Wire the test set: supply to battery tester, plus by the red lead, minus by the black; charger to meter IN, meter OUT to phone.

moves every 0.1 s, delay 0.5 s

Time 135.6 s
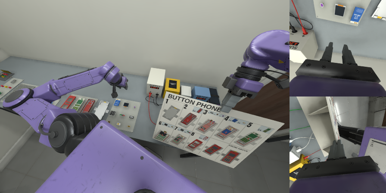C556 R577583288483587454472451418002e591513230 L468621349508593536402500522033e387579295 E532556

R496524514
R500516507
hold
hold
hold
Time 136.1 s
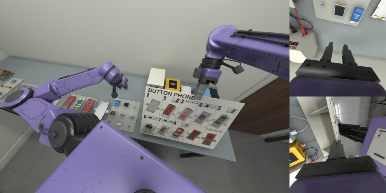C556 R560586303487587452481451415002e579520248 L468621348508593536402500522033e387579295 E532556

hold
hold
hold
hold
R500499499
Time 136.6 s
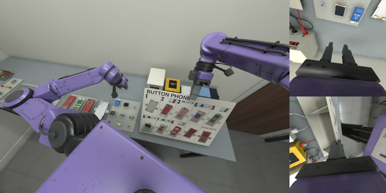C556 R558593307488587453482451415002e577524252 L468621349508593536402500522033e387579295 E532556

R501499499
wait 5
R500502500
R500504500
R500505499
R500505499
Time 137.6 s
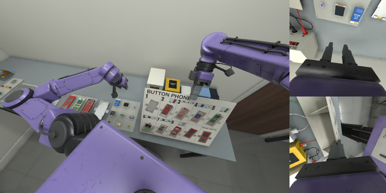C556 R559593307487587453482451415002e578524252 L468621349508593536402500522033e387579295 E532556

R500505499
R500506499499500500500
R500507499
R501498499
hold
hold
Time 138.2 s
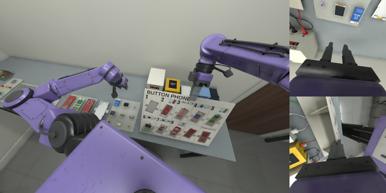C556 R559595307488587453482451414002e578525252 L468621349508593536402500522033e387579295 E532556

hold
hold
hold
R499500500500500500540
R500500500500500500540
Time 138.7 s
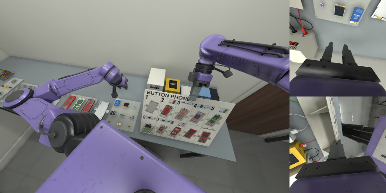C556 R559595307488587452482451415002e578525253 L468621349508593536402500522033e387579295 E532556

R500501499500500500540
R500500499500500500518
hold
R500500500
R501493504
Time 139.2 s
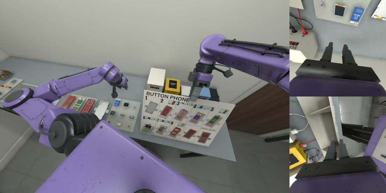C556 R559595307488587452482451415029e578525252 L468621349508593536402500522033e387579295 E532556

R503481510
R504468517
R505460522
R505461522
R505467518
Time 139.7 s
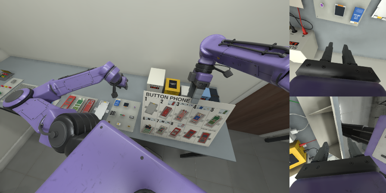C556 R559595306488587453482451415060e578525252 L468621349508593536402500522033e387579295 E532556

R504478512
R502488507
hold
hold
hold
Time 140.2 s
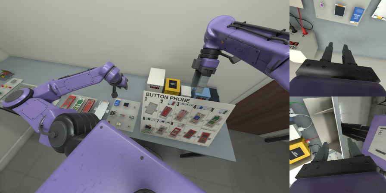C556 R561582314488587453482451415060e574527256 L468621349508593536402500522033e387579295 E532556

hold
hold
hold
hold
hold
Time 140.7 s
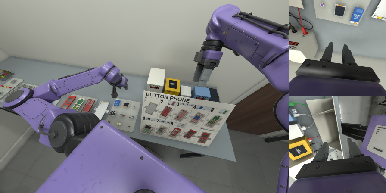C556 R561577316488587453482451415060e571530258 L468621349508593536402500522033e387579295 E532556

hold
hold
hold
hold
hold
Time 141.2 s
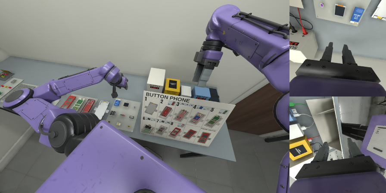C556 R561577316488587453482451415060e571530258 L468621349508593536402500522033e387579295 E532556

hold
hold
hold
hold
hold
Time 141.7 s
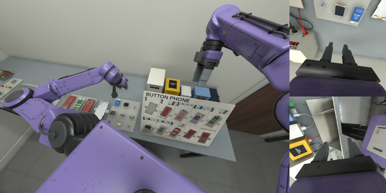C556 R561577316488587453482451415060e571530258 L468621349508593536402500522033e387579295 E532556

done
